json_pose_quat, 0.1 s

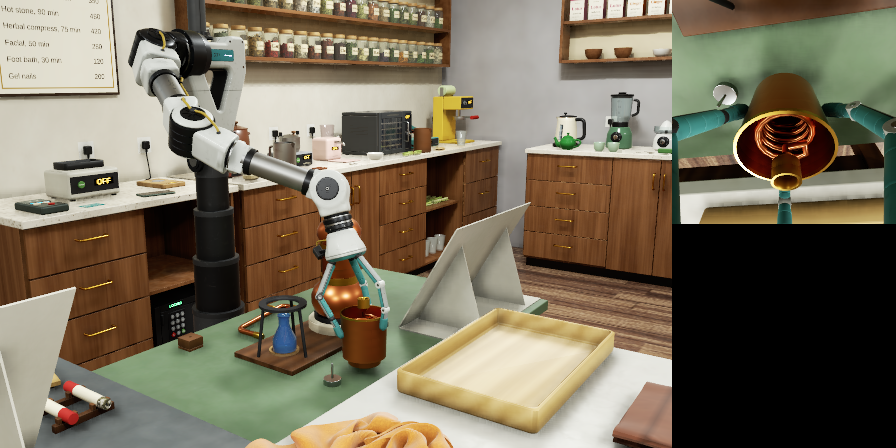R 770 -289 814, 32 -4 -95, 57 80 16, 89, tips 0 -50 198, 45 27 199, -42 25 199. Base. Camera 1516 -1332 1292, -60 77 -20, 79 61 -1
{"arm": {"position": [0.770, -0.289, 0.814], "rotation": [0.160, 0.312, 0.936, 0.033], "gripper": 0.089, "thumb": [0.000, -0.050, 0.198], "index": [0.045, 0.027, 0.199], "middle": [-0.042, 0.025, 0.199]}, "base": [0.000, 0.000, 0.000]}

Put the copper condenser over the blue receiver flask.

{"arm": {"position": [0.770, -0.289, 0.843], "rotation": [0.161, 0.312, 0.936, 0.034], "gripper": 0.074, "thumb": [0.000, -0.018, 0.193], "index": [0.003, 0.000, 0.188], "middle": [-0.005, 0.002, 0.190]}}
